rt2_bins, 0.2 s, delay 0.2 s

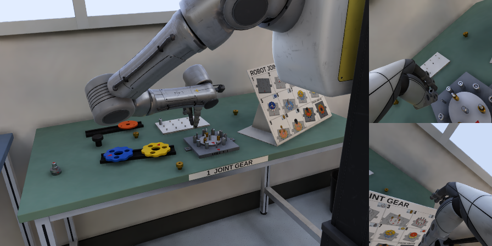R 558 -359 354, 0 0 -100, 100 0 0, 104, tips 9 -10 133, 25 112 135, 7 113 135, -11 113 131. L 555 158 82, 6 -1 -100, -99 13 -6, 3, tips 17 -40 134, 26 -60 136, 7 -58 135, -11 -47 60. Base. Camera -458 552 514, 88 -30 -37, -35 -94 -5

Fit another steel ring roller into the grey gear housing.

0 129 128 128 128 128 128 0 128 128 128 128 128 128 128 128 128 128 128 128 128 128 128 128 128 128 255 128 128 128 127 129 127 128 128 128 128 128 128 128 128 128
